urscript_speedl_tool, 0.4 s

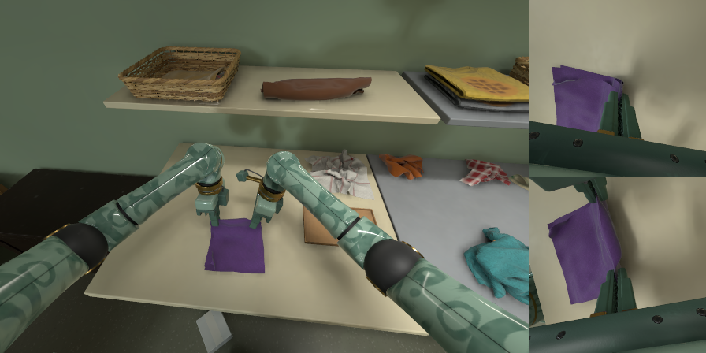R -32 534 328, -36 92 -16, 10 21 97, 3. L -146 535 336, -1 98 -20, 10 20 97, 3. Base. Head 6 46. Camera 1406, 0 72 70, 100 0 0

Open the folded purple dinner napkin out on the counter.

speedl(in_tool([-0.011, 0.042, 0.030, 0.11, 0.01, 0.03]), a=5) # right
rq_move(242) # right
speedl(in_tool([0.000, 0.040, 0.029, 0.11, 0.00, 0.00]), a=5) # left
rq_move(255) # left
set_base([0.000, 0.000, 0.000])
set_head([0.00, 0.00])
